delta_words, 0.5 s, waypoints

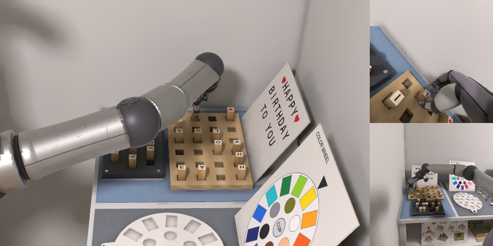R 62 879 1247, 0 100 0, -5 0 100, 14, tips 13 21 105, 13 58 106, 5 37 62, -8 34 55. Base. Camera 927, 2 60 80, 100 -4 0

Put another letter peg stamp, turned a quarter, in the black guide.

R down 8 close 11t499507500i500491500m500500500r500500500 B501500501
